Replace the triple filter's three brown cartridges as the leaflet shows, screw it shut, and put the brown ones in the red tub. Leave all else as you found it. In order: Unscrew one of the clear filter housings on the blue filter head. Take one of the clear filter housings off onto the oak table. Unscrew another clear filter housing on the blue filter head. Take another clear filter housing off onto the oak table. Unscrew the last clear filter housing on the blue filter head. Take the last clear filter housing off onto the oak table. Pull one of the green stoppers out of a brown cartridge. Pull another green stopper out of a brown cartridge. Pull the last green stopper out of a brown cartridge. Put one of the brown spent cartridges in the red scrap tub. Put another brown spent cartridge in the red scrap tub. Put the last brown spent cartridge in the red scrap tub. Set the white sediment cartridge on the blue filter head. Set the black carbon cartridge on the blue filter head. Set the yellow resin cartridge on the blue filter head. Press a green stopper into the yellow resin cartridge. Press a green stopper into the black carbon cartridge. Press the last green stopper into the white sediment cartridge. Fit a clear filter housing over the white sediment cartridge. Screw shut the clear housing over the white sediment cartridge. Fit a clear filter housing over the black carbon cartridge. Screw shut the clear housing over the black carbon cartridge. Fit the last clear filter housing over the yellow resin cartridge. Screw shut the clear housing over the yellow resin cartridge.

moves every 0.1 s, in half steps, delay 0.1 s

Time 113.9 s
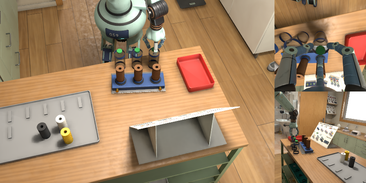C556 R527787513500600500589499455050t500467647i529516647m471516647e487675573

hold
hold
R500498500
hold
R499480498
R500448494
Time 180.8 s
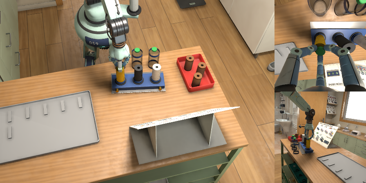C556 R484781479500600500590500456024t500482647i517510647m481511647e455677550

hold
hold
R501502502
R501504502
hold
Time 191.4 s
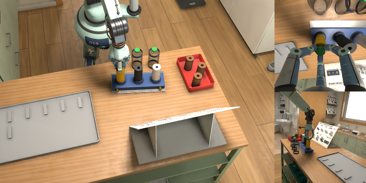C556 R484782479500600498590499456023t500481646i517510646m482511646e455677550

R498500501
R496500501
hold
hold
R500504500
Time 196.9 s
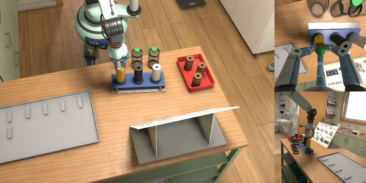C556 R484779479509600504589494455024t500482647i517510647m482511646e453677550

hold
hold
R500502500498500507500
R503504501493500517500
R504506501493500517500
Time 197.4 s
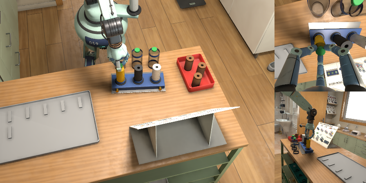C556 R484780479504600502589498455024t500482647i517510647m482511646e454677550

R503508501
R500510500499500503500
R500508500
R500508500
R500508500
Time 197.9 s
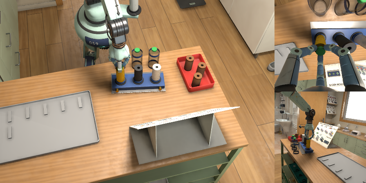C556 R484782479499600500589501455024t500482647i517510647m482511646e455678549

R500506500
R500500500
hold
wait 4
Rt500502499i496498498m504498498
Rt500501500i499500500m501500500
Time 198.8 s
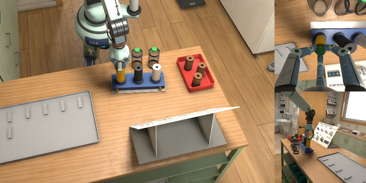C556 R484782479500600500589501455024t500481647i517510647m482511646e455678549

Rt500498500i502501500m498501500
Rt500496500i503502500m497502500
R500500500t500492500i506504500m494503500
Rt500493500i506503500m494503500
Ri504502500m498501500
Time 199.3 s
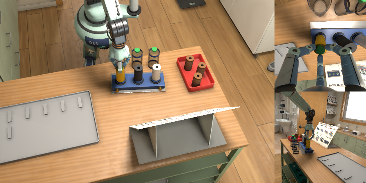C556 R484782479500600500589501455036t500474647i522513647m477513646e455678549

hold
hold
R500498500
R501490502
R502470506
R510458518
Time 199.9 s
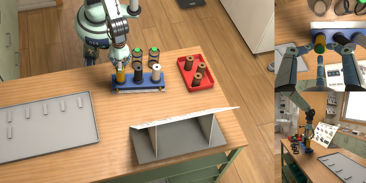C556 R484779479500600500589501455039t500473647i524514647m477513646e454677551

R527462542
R543478565
R556496582
R560510589
R558522590
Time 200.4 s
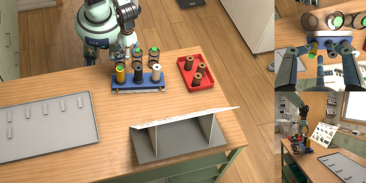C556 R496775497499600500589501455039t500473647i524514647m477513646e454672562

R550528580
R539530559
R525526536
R512514517
hold
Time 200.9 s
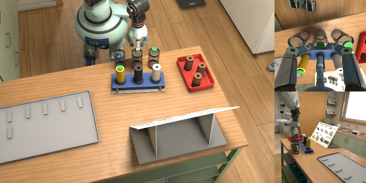C556 R505781511499600500589501455039t500473647i524514647m477513646e455672565

hold
hold
R498508501
R496516501
R498520501
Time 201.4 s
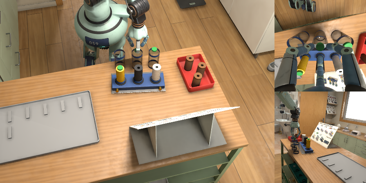C556 R504783511499600500589501455039t500473647i524514647m477513646e455672564

R500522500
R498520501
R498514501
R500506500
hold
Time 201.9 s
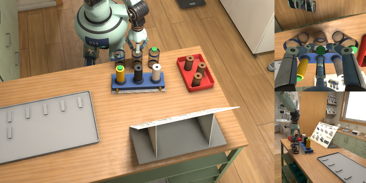C556 R504787511499600500589501455039t500473647i524514647m477513646e457673562

hold
Rt500507500i495497500m505497500
Rt500512500i489494500m510494500
Rt500509500i492495500m508496500
Rt500504498i494496497m505497498
Rt500504497i494496496m506497497
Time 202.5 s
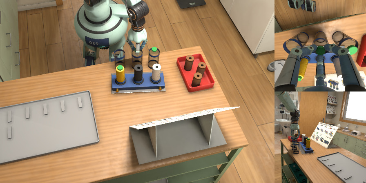C556 R504787511499600500589501455025t500481647i518510648m482510647e457673562

hold
Ri495498498m505498498
hold
hold
hold
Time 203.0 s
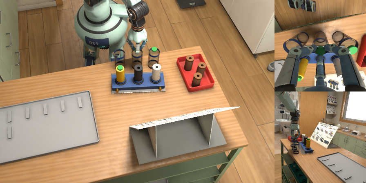C556 R504787511499600500589501455024t500481646i518510646m482510646e457673562

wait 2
R499498498
R501484496
R501468485
R503456453
R505450416
R507460392
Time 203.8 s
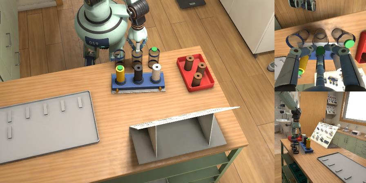C556 R504779504500600500589501455024t500481646i518510646m482510646e457673560

R507476384
R504504408
R503522440
R503518472497500499500
Rt500503499m505497497
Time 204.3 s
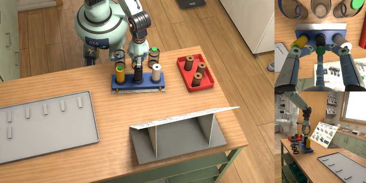C556 R506778481500600501589501455024t500481646i518510646m482510646e463680547

hold
hold
hold
R500504500
R500506500
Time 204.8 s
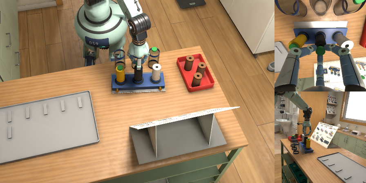C556 R506778480500600500589500455024t500481646i518510646m482510646e463680547

R500508500
R500508500
R500510500
R500510500
R500510500
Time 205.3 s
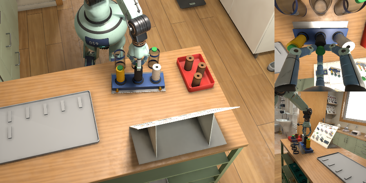C556 R506780480500600500589500455024t500481646i518510646m482510646e463681546

R500508500
R500508500
R500510500
hold
R500500500
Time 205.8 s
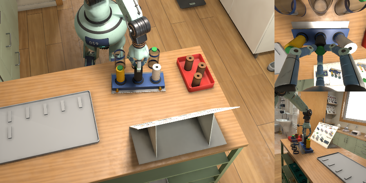C556 R506782480500600500589500455024t500481646i517510646m482509646e464681546

hold
R500500500
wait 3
Rt500502499i497498499m503498499
Rt500501500i499500500m501500500
Rt500498500i501501500m499501500
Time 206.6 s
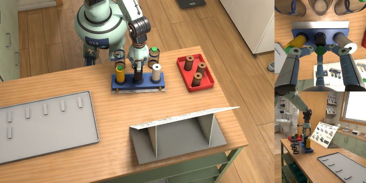C556 R506782480500600500589500455025t500480646i518510646m482510646e464681546

Rt500496500i503502500m497502500
Rt500495500i505503500m496502500
Ri504502500
Rt500497500
Rt500498500m499501500
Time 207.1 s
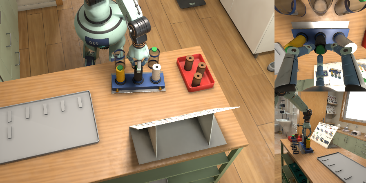C556 R506782480500600500589500455036t500474646i522513646m478512646e464681546

Ri501501500m499501500
R500498500t500499500
R501490502
R504470505
R510458516m500501500
R524462540
R542476566
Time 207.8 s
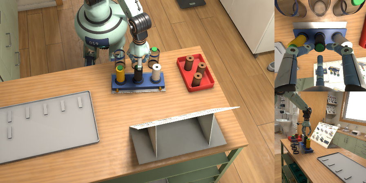C556 R508776483500600500589500455037t500473646i523514646m477513646e463679550

R554492583
R558510590
R558522590
R551528582
R538530561
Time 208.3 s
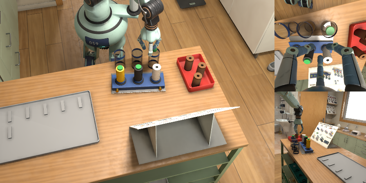C556 R522777506499600500589500455037t500473646i523514646m477513646e465676558

R524526538
R513516519
hold
hold
R497506499
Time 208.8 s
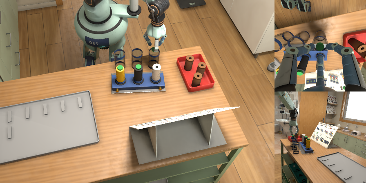C556 R527781513500600500589500455037t500473646i523514646m477513646e467676559

R496512501
R496520501
R496522501500498500500
R500518500
R500514500
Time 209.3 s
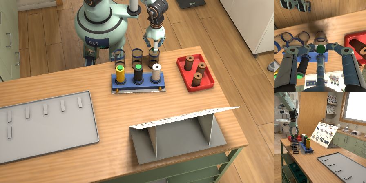C556 R526785513500600500590500456037t500473646i523514646m477513646e468677558

hold
hold
hold
Rt500511500i490494500m509494500
hold
Rt500506500i495497500m505497500
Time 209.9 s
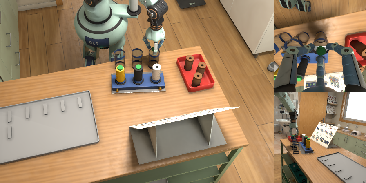C556 R526787513500600500590500456029t500478647i520512647m480512647e468677557

Rt500501499i496498498m504498498
Rt500502498i496497497m505498497
hold
Ri496498498m504498498
hold
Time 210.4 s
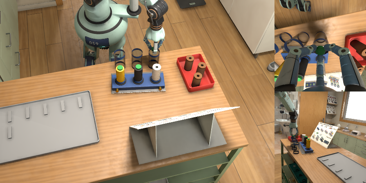C556 R526787513500600500590500456024t500480646i518510646m482510646e468677557

hold
hold
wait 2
R500492500
R501482497
R501470485
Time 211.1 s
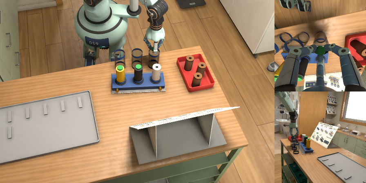C556 R526786513500600500590500456024t500480646i518510646m482510646e467676558

R502462461
R505458435
R506462411
R507474403
R507486403
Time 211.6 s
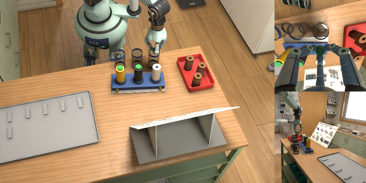C556 R527776497500600501590500456024t500480646i518510646m482510646e470680551

R506502420
R505518447
R504520473
R501510489
hold
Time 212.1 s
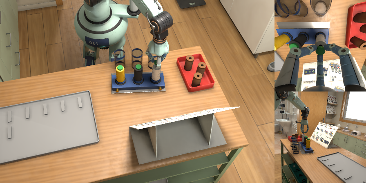C556 R528778482500600501590500456024t500480646i518510646m482510646e474686543

hold
hold
R501502502
R501504502
R503508501
R503510501
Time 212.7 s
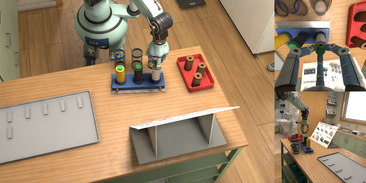C556 R528778482500600500590500456024t500480646i518510646m482510646e474686543

R500510500
R500510500
R500510500
R500510500
R500510500
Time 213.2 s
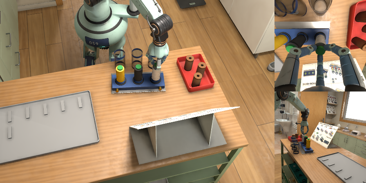C556 R529781482500600500590500456024t500480646i518510646m482510646e475687542

R500510500
R500508500
R500500500
hold
hold
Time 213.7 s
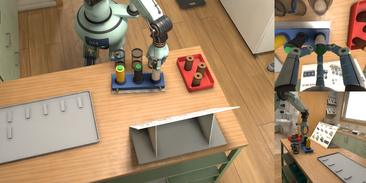C556 R529782482500600500590500456024t500480646i518510646m482510646e475687542

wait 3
Ri496499499m503498499
Rt500501499i498500499m501499499
Rt500499500i501500500m499500500
Rt500497500i503501500m498502500
Rt500495500i505502500m496503500
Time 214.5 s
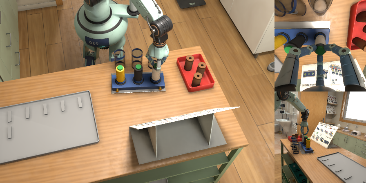C556 R529782482500600500590500456027t500479646i518510646m481510646e475687542

Rt500485500i513508500m487508500
Rt500480500i518511500m483510500
Ri515509500
hold
hold
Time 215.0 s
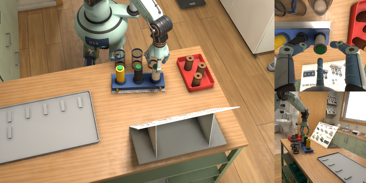C556 R529782482500600500590500456067t500458646i536521646m464520646e475687542

Rt500499500
R500498500
R500496500
R499478503
R499454504
R499446522
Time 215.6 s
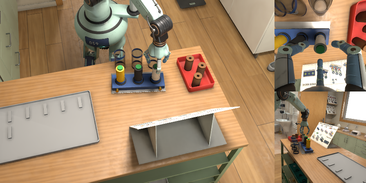C556 R529779482500600500590500456069t500458646i537521646m463521646e474686544

R496454544
R496482569
R494512589
R494536593
R494548589
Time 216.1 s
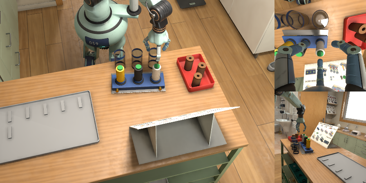C556 R528774499500600500590500456069t500458646i537521646m463521646e468678555

R496550569
R498542545
R500526523
R499510509
hold
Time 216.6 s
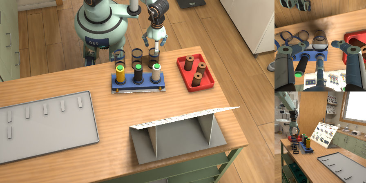C556 R527784513500600500590500456069t500458646i537521646m463521646e468676558

hold
R500514500
R500530500
R498542501
R498546501
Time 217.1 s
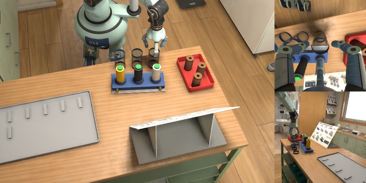C556 R527789513500600500590500456069t500458646i537521646m463521646e470678556

R500540500
R500528500
R500514500
hold
R500500500
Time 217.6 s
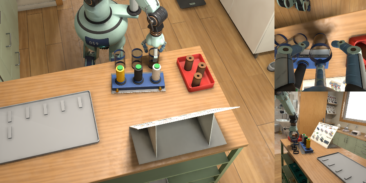C556 R526796513500600500590500456069t500458646i537521646m463521646e472679553

hold
Rt500505500i495497500m505498500
Rt500511500i490494500m510495500
Rt500511500i490494500m510495500
Rt500511500i490494500m510494500
Rt500503499i495497499m505497499
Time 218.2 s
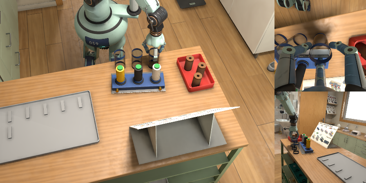C556 R526796513500600500590500456053t500466647i530517647m469518647e472679554

Rt500512496i483491494m517490494
Rt500521491i472484486m528484486
Rt500525489i469482483m531482483
Rt500524490i470483484m531483484
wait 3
R500496500
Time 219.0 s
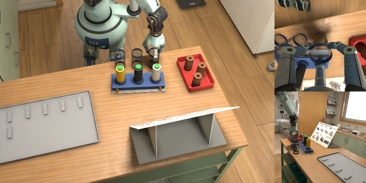C556 R526796513500600500590500456051t500468646i529517646m471517646e472679553

R500484500
R500470500500494500500
R500450500500462500500
R501432497500426500500
R499422492500406500500
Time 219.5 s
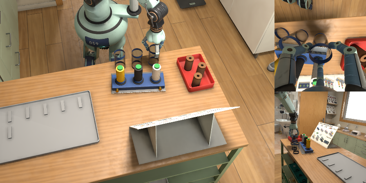C556 R527786512500600500598500482051t500468646i529517646m471517646e468677557

R500420487500400500500
R502424480501400502500
R504426473501398502500
R502432463500400500500
R502436455500400500500
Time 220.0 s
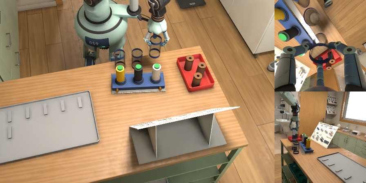C556 R527766506500600500572500569051t500468646i529517646m471517646e464675560

R503444446498398501500
R505454439498400501500i469484484
R506466430500400500500
R505482427500402500500
R505498433498410501500
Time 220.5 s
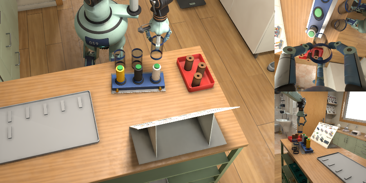C556 R528754489500600501486499599051t500468646i529517646m471517646e469680551

R505510447498428501500
R503510472498458501500
R501504489498484501500
hold
hold
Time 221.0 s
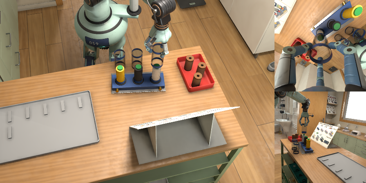C556 R529756481500600500453500588051t500468646i529517646m471517646e472683547

R500524500500500500500
R499550498500498500500
R499566498499496498500
R500572500499496498500
R500576500500496500500
